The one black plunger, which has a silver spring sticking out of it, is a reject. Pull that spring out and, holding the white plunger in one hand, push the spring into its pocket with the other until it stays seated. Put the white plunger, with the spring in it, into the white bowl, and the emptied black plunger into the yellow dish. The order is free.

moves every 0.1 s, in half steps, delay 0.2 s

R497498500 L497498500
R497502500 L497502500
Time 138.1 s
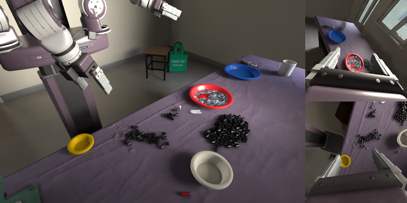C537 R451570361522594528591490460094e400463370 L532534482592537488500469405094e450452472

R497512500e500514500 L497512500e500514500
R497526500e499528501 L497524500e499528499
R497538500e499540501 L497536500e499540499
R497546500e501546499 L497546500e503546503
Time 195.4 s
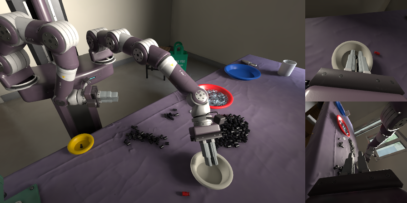C537 R457601395599507509509403476015e422533385 L547621323515564425402500480010e490555408

hold
hold
L499506501
L499516501
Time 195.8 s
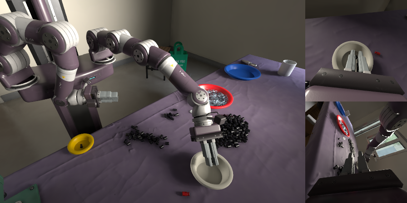C537 R457601395599507509509403477015e422533385 L547621323514564425402500481010e490555408

L501528499
L503534497
L501536499
L500530500
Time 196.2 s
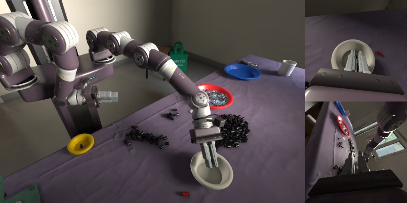C537 R457601395599507509509403476015e422533385 L548626323514565425402500481010e490563408

L497518500
L497508500
hold
L496500501501500499513
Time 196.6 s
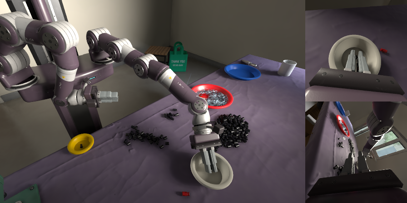C537 R457601395599507509509403476015e422533385 L548631323514565425402500481010e490571408

hold
hold
hold
hold
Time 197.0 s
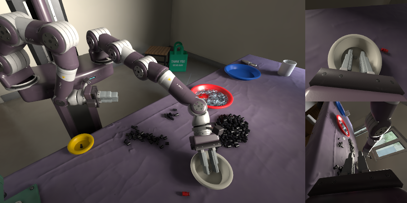C537 R457601395599507509509403476015e422533385 L548632323515565425402500481023e489572408

hold
hold
hold
L497496503
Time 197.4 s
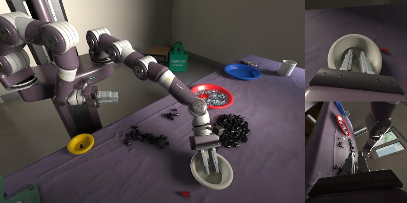C537 R457601395599507509509403476015e422533385 L548632323515565425402500481023e489572408

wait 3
L494486503
L494474506
L494456511
L493444516500500500500
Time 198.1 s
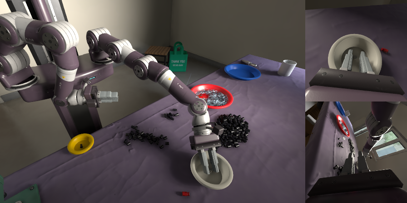C537 R457601395599507509509403476015e422533385 L548631323515565425402500481023e490570408

L491432523
L488432531
L488438542
L486446551
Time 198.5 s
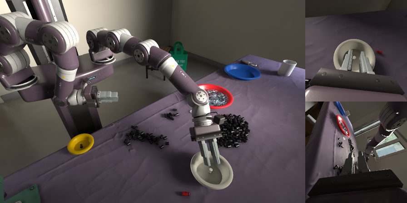C537 R457601395599507509509403476015e422533385 L548621326515564425402501480023e491553409

L485454554
L487462549
L488472540
L491482525
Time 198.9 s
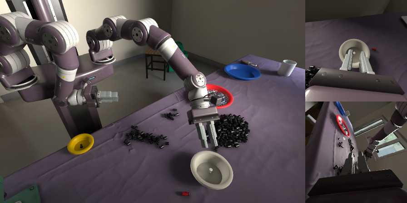C537 R457601395599507509509403476015e422533385 L545608337516564425402501480023e489532416

L496490513
hold
L497498500
hold
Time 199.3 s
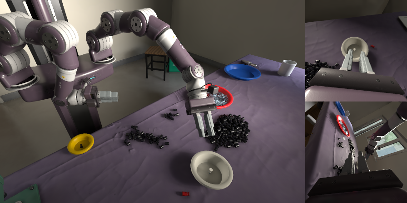C537 R457601395599507509509403476015e422533385 L544605341515564425402500481023e489529418

hold
hold
hold
hold
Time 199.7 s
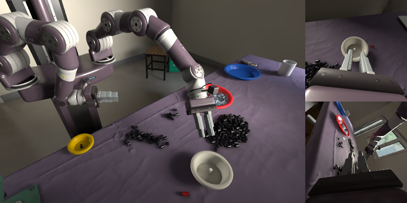C537 R457601395599507509509403476015e422533385 L544605341515564425402500481023e489529418

hold
hold
hold
hold
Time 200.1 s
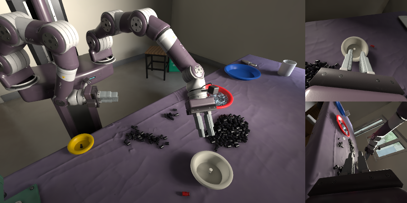C537 R457601395599507509509403476015e422533385 L544606341515564425402500481023e489529418

done
